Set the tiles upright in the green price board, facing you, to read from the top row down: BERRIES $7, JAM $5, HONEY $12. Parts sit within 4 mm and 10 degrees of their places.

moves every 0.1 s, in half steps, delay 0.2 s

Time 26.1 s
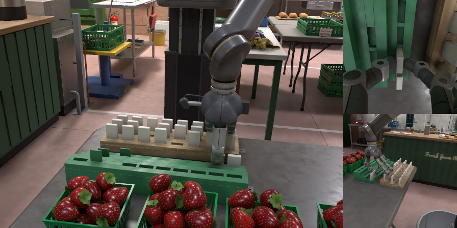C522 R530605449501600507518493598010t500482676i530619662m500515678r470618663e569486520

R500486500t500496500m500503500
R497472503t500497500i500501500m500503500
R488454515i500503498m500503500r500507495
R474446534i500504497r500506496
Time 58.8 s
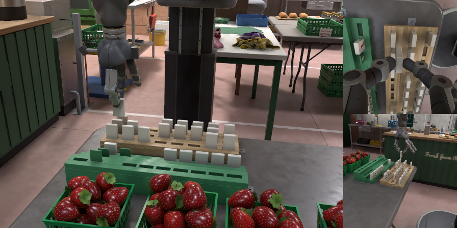C522 R459582488501600505518495598010t500481676i530620661m500514678r470616664e537457508

R461522423e448554484
R469552440
R481572464
R494580486
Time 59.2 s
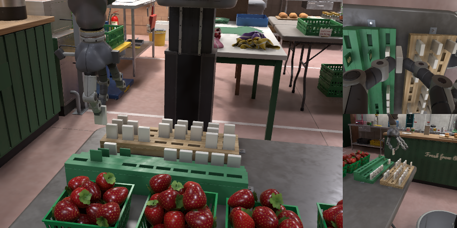C522 R450581469502600508518492598010t500481676i530620661m500514678r470616664e526467504

R501568498498500501500
R502546501
R502524501
hold
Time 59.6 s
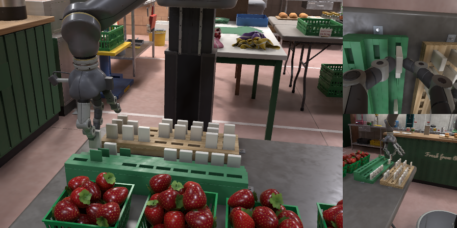C522 R447598464502600508518492598010t500481676i530620661m500514678r470616664e519480503

R499502502
hold
hold
R502504501
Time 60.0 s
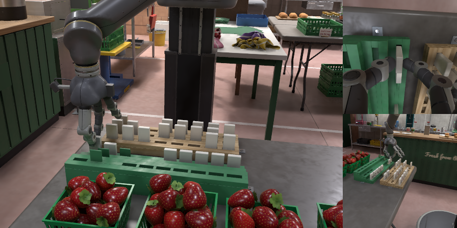C522 R447600464501600507518493598010t500481676i530620661m500514678r470616664e519481503

R502508501
R500514500
R500516500
R500514500
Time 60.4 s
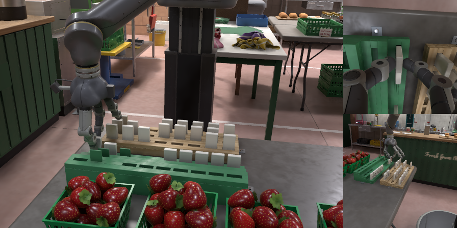C522 R447602464501600507518493598010t500481676i530620661m500514678r470616664e519482503

R500512500
hold
hold
hold
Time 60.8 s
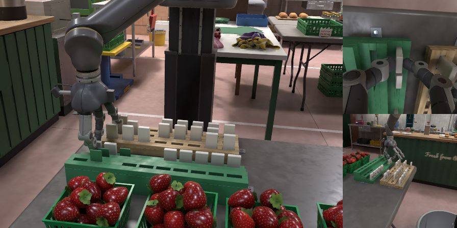C522 R447604464501600507518493598010t500481676i530620661m500514678r470616664e518484503

R500502500m500499500r500503498
Rt500499500m500499500r500501500
Rt500498500m500502500
R500496500t500497500m500503500
R500486500t500496500m500504500
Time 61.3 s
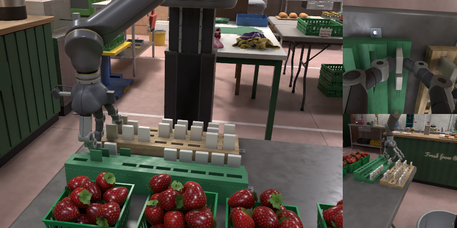C522 R447605464501600507518493598010t500481676i530620661m500514679r470617663e518484503

R501472504t500498500i500501499m500505500r500503498
R505456520i500503498r500506495e523468500
R510446538i500504497r500507494
R517460567498500501500i500503497r500506495
